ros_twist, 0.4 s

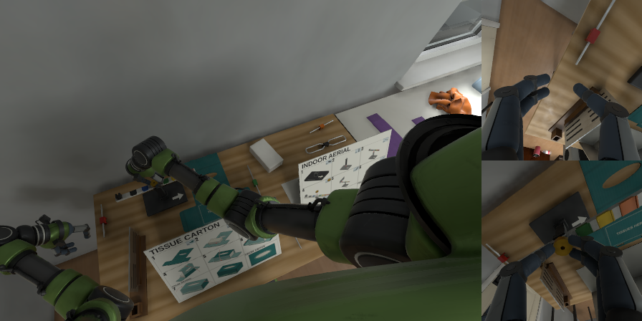R 546 163 933, -1 -1 -100, -39 -92 1, 20, tips 0 -19 144, 12 18 146, -12 18 146. L 437 458 891, 0 0 -100, 38 -92 0, 36, tips 0 27 145, 12 -26 146, -12 -26 146. Base. Camera 96 -22 1708, 47 -18 -87, -36 -93 0

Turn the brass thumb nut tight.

right_twist: {linear: {x: 0.000, y: 0.000, z: 0.004}, angular: {x: 0.00, y: -0.01, z: 0.39}}
right_gripper: {position: 0.025}
right_thumb: {thumb_x: 0.000, thumb_y: -0.032, thumb_z: 0.008}
right_index: {index_x: 0.000, index_y: 0.028, index_z: 0.007}
right_middle: {middle_x: 0.000, middle_y: 0.030, middle_z: 0.008}
left_twist: {linear: {x: 0.000, y: 0.000, z: 0.000}, angular: {x: 0.00, y: 0.00, z: 0.00}}
left_gripper: {position: 0.036}
left_thumb: {thumb_x: 0.000, thumb_y: 0.000, thumb_z: 0.000}
left_index: {index_x: 0.000, index_y: 0.000, index_z: 0.000}
left_middle: {middle_x: 0.000, middle_y: 0.000, middle_z: 0.000}
cmd_vel: {linear: {x: 0.000, y: 0.000}, angular: {z: 0.000}}
